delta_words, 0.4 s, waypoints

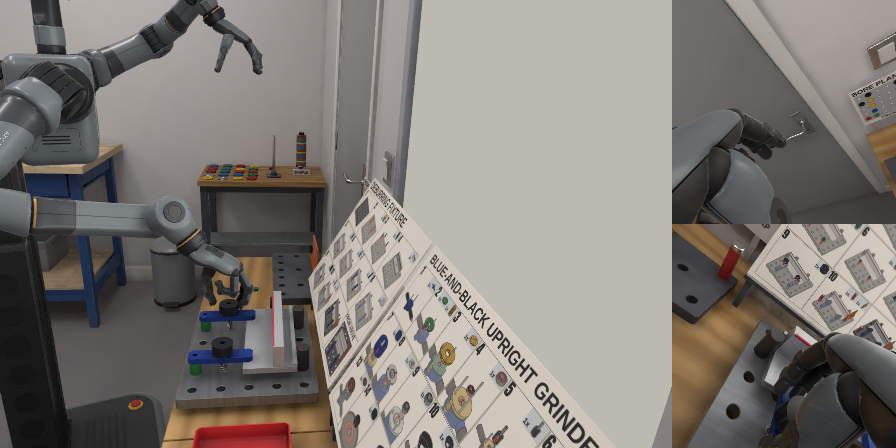R -220 500 925, 1 100 -3, 100 -1 3, 42, tips 18 19 124, 26 75 125, 6 80 126, -13 41 66. L -281 28 1436, 0 100 0, -91 0 -42, 96, tips 17 13 122, 29 -106 123, 6 -107 125, -18 -107 121. Base. Camera 1412, 1 32 95, 100 -4 0

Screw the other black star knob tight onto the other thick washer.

R right 18 down 2 near 40 tipleft 1 close 3t500499500i500499499m500493498r500500500 L up 1 near 2 tipaway 0 B500500499
